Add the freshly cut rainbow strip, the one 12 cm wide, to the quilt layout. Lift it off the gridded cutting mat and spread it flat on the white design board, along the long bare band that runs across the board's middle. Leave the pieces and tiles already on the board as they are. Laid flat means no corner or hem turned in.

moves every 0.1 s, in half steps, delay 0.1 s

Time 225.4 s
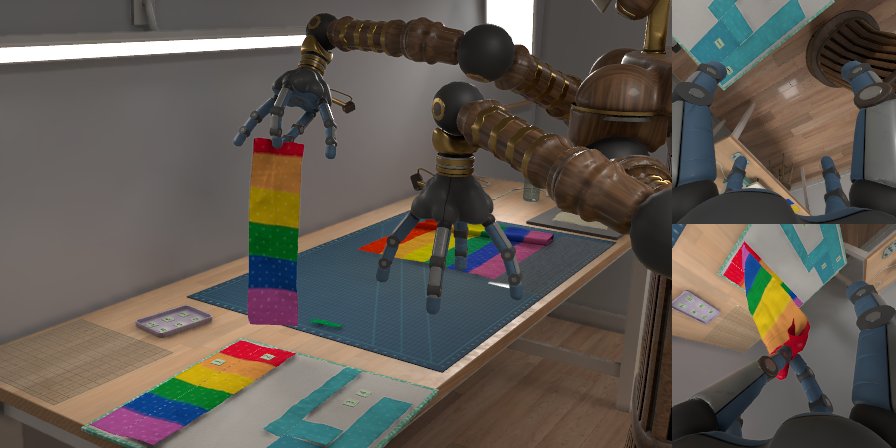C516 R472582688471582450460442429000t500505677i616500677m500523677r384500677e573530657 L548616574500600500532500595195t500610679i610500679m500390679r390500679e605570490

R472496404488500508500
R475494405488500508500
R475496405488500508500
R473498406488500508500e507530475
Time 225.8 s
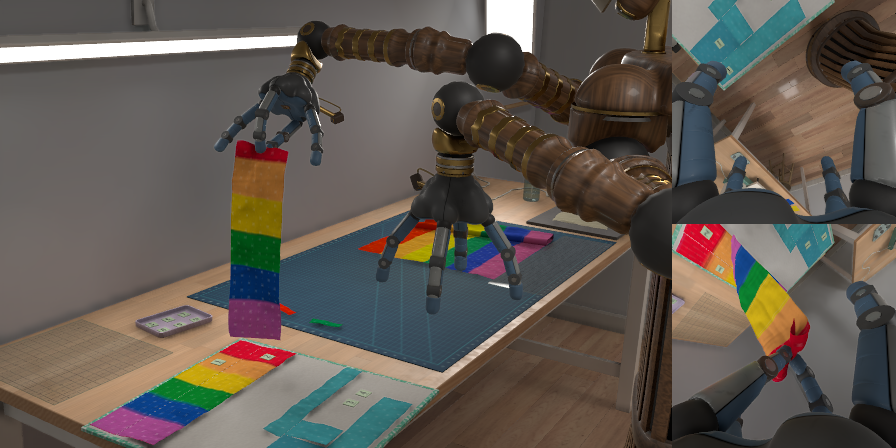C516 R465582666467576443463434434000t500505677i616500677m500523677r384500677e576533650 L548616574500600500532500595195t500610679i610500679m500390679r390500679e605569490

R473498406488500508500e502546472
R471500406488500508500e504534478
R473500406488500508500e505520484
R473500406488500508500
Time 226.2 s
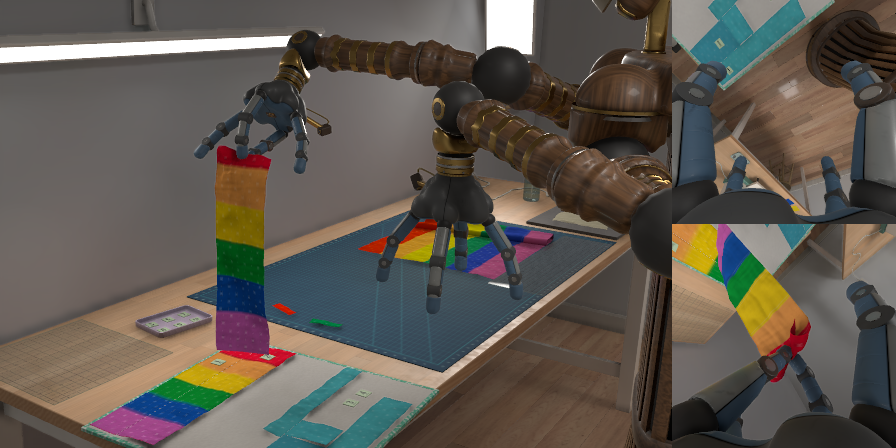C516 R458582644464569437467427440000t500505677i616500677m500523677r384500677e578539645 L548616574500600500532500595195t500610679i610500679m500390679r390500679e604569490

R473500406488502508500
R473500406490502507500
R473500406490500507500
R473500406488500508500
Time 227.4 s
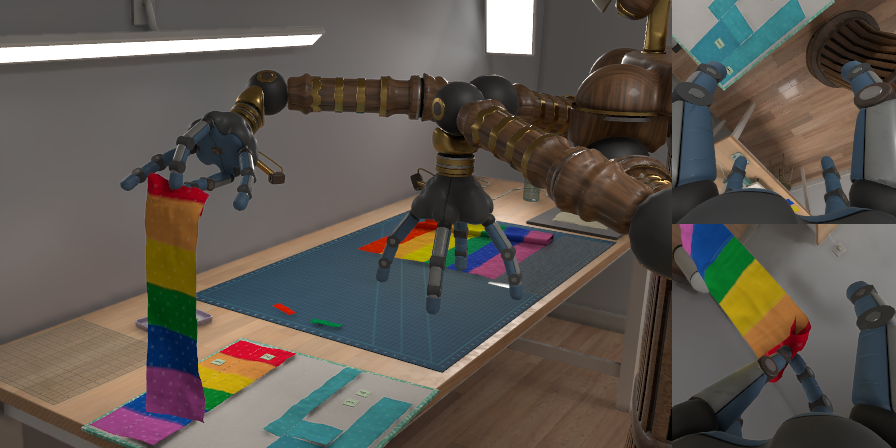C516 R438584580458550424476413457000t500504677i616500677m500523677r384500677e573552646 L548616574500600500532500595195t500610679i610500679m500390679r390500679e604569490

R492498461
R496500474
R500500485
R503498495
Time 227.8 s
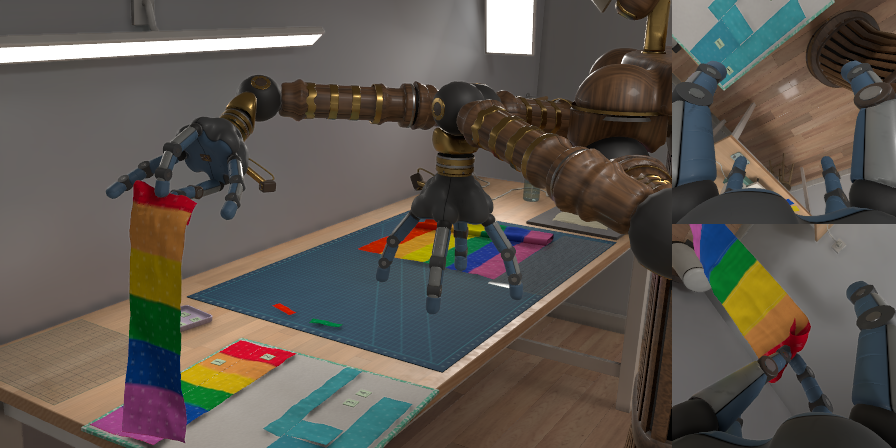C516 R435584570457549424476413457000t500504677i616500677m500523677r384500677e567556652 L548616574500600500532500595195t500610679i610500679m500390679r390500679e604569490

hold
hold
hold
hold
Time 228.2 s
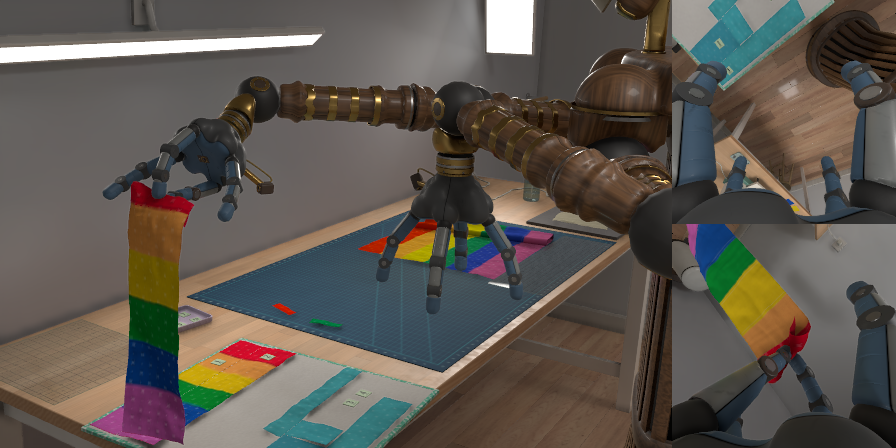C516 R435584569457549424476413458000t500504677i616500677m500523677r384500677e566557654 L548616574500600500532500595195t500610679i610500679m500390679r390500679e604569490

hold
hold
hold
hold
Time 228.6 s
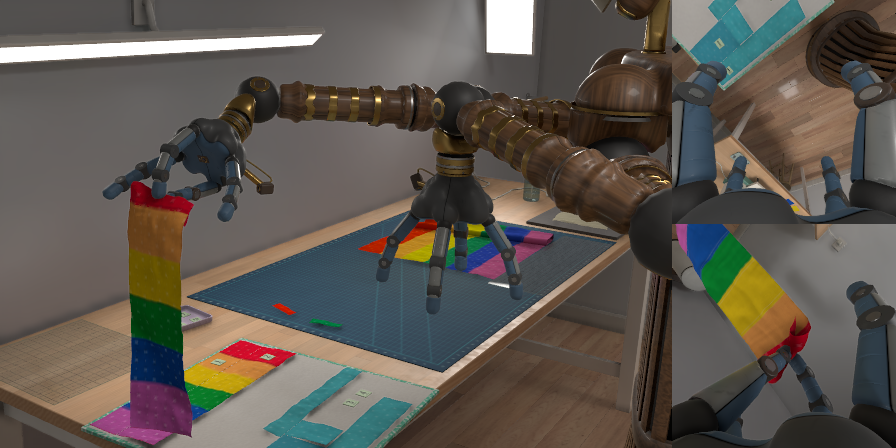C516 R435584569456548424476413458000t500504677i616500677m500523677r384500677e566557654 L548616574500600500532500595195t500610679i610500679m500390679r390500679e604569490

R507496504
hold
hold
hold
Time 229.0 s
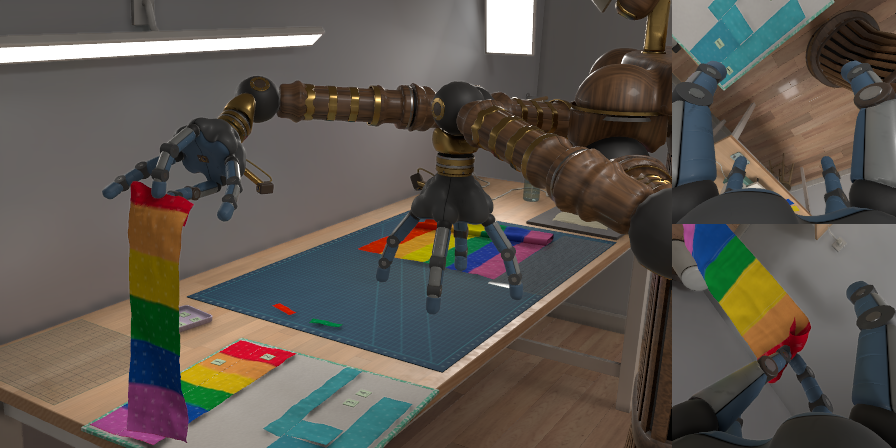C516 R435584569456548424476413458000t500504677i616500677m500523677r384500677e566557655 L548616574500600500532500595195t500610679i610500679m500390679r390500679e604569490

hold
hold
hold
hold
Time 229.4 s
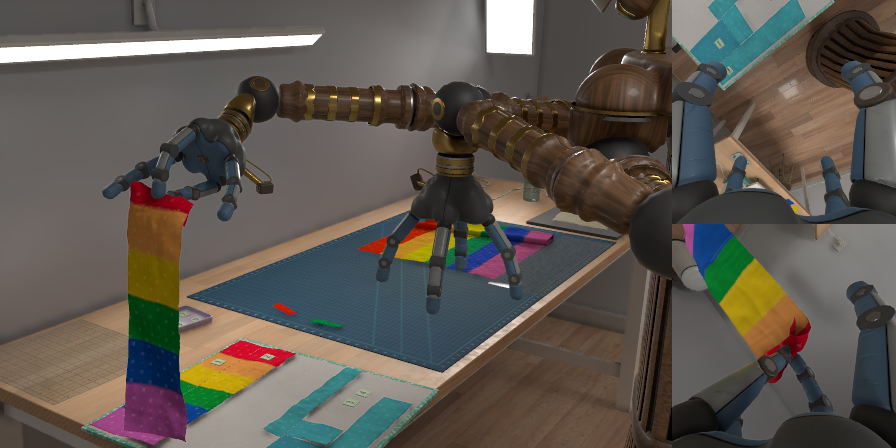C516 R435584569456548424476413458000t500504677i616500677m500523677r384500677e566557655 L548616574500600500532500595195t500610679i610500679m500390679r390500679e604569490

hold
R507498504
R507500504
R514512510
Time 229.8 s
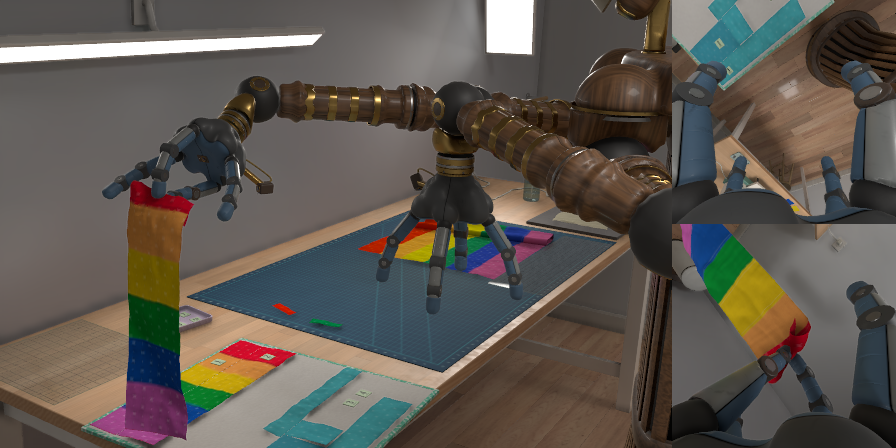C516 R435584569456548424476413458000t500504677i616500677m500523677r384500677e565557655 L548616574500600500532500595195t500610679i610500679m500390679r390500679e604569490

R520526519
R527538525
R528546531
R529552541
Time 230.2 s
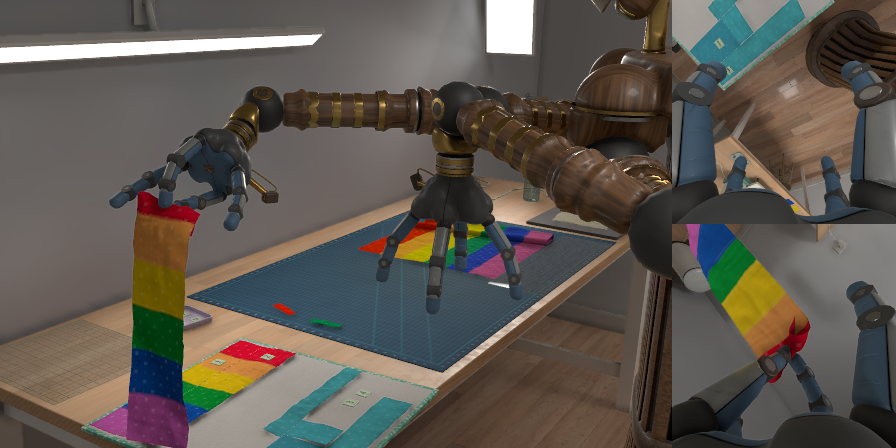C516 R437590572456548424477412458000t500504677i616500677m500523677r384500677e572557646 L548616574500600500532500595195t500610679i610500679m500390679r390500679e604569490

R530556551503500497500
R535558558509500495500
R538558562514500491500
R540556563521500487500
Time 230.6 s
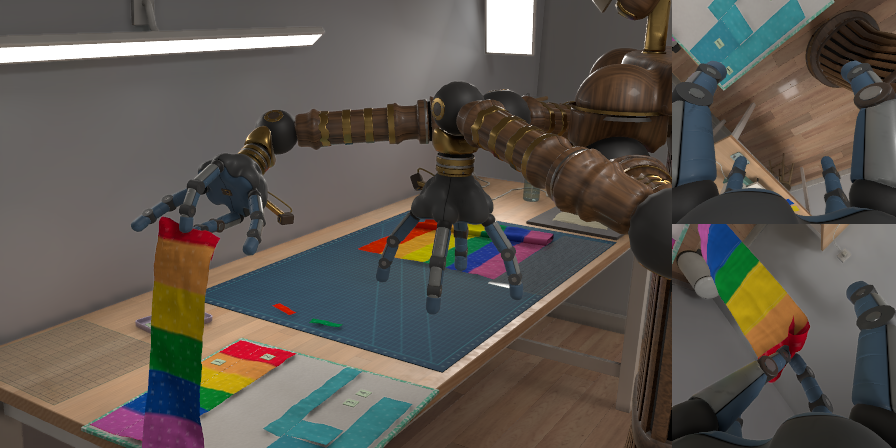C516 R444603582457551425475414456000t500504677i616500677m500523677r384500677e579558638 L548616574500600500532500595195t500610679i610500679m500390679r390500679e604569490

R538554564525500486500
R538554562528500483500
R536554562532500482500
R533554561532498482500
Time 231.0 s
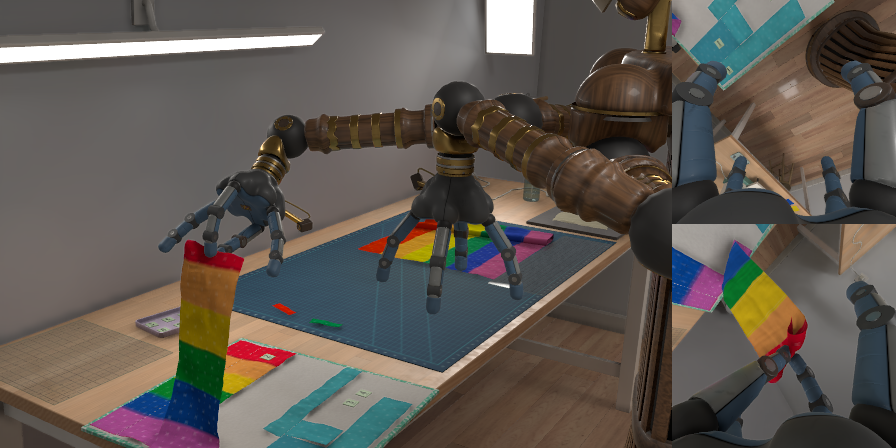C516 R452616596463566435467425442000t500504677i616500677m500523677r384500677e583559634 L548616574500600500532500595195t500610679i610500679m500390679r390500679e604569490

R533554559532498482500e491530505
R533554559532500482500e490538503
R534556555534500481500e487538506
R530556551532500482500
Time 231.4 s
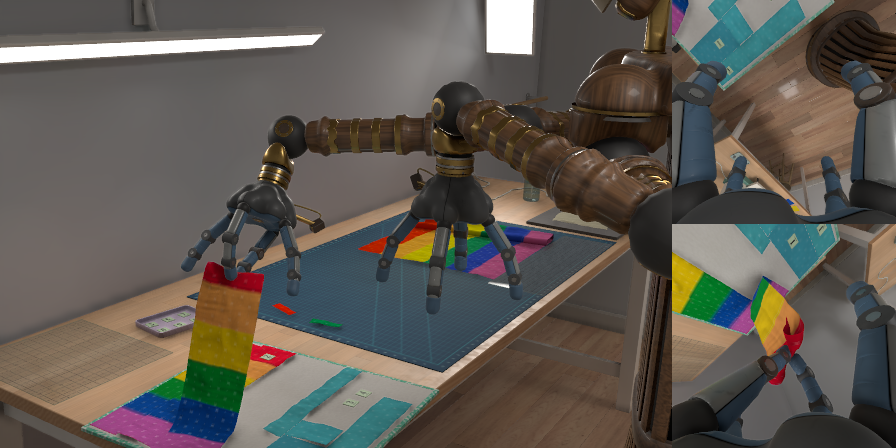C516 R459629610473584453459446427000t500504677i616500677m500523677r384500677e583564633 L548616574500600500532500595195t500610679i610500679m500390679r390500679e604569490

R529556552532500482500
R528554550532500482500
R529554547532500482500
R529554547532500482500
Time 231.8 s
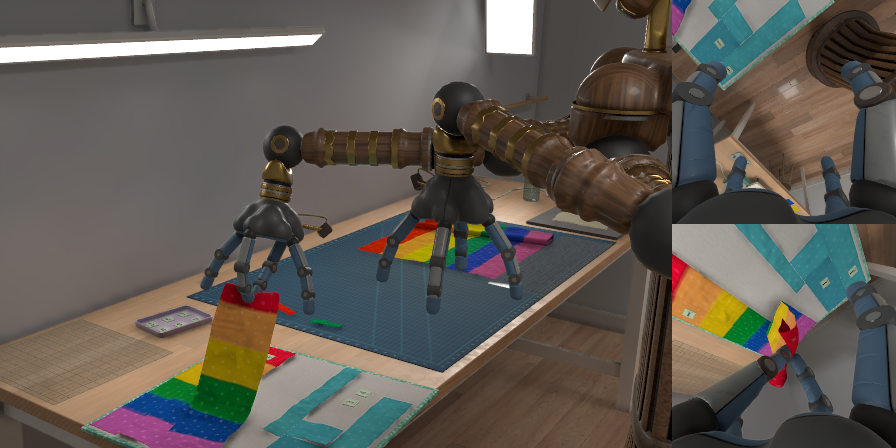C516 R466642621485596475453471417000t500504677i616500677m500523677r384500677e581571634 L548616574500600500532500595195t500610679i610500679m500390679r390500679e604569490

R529554547530500482500
R530554549530500482500
R530554551530500482500
R532554551530500482500
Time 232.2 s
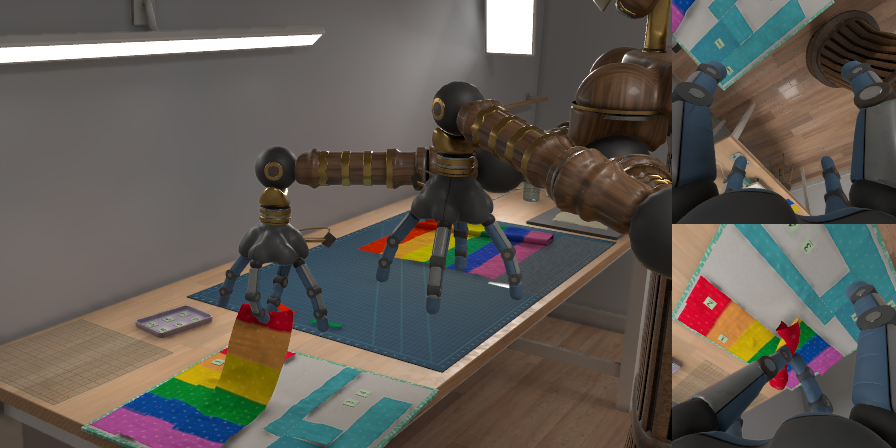C516 R472655633499600498451498413000t500504677i616500677m500523677r384500677e578579638 L548616574500600500532500595195t500610679i610500679m500390679r390500679e604569490

R534552555531500484500
R533550553531500484500
R530548549528500483500
R526544544525500486500
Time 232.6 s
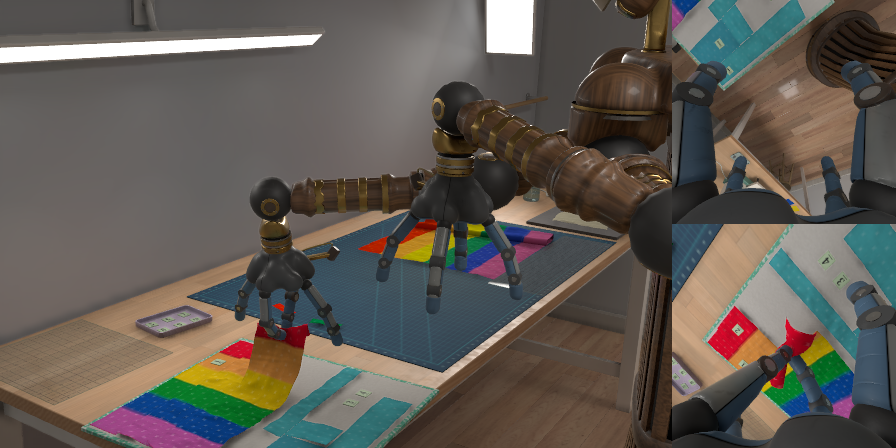C516 R479667645512597521452524416000t500504677i616500677m500523677r384500677e575589642 L548616574500600500532500595195t500610679i610500679m500390679r390500679e604569490

R524540539521500487500
R522534531517500488500
R518530524514500491500
R514526519511500495500
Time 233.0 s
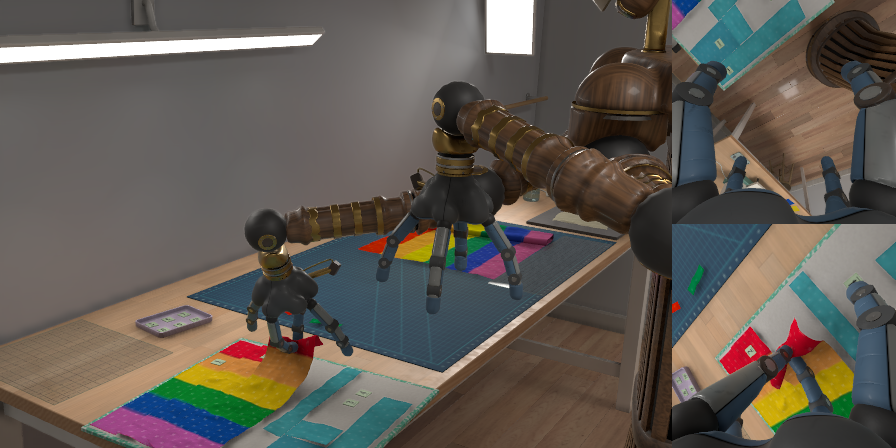C516 R484677654521590537456543421000t500504677i616500677m500523677r384500677e570596650 L548616574500600500532500595195t500610679i610500679m500390679r390500679e604569490

R511520515509500495500
R509508508
hold
hold
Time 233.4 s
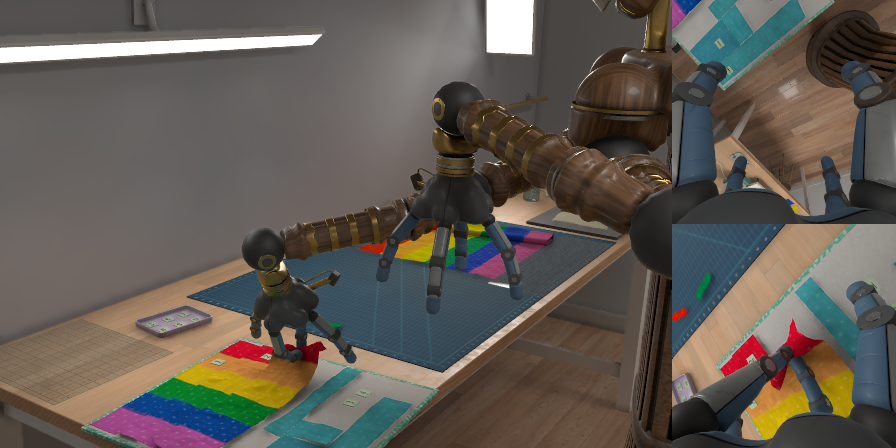C516 R485681657525587544458550425000t500504677i616500677m500523677r384500677e566599657 L548616574500600500532500595195t500610679i610500679m500390679r390500679e604569490

hold
hold
R507498504
R508496506
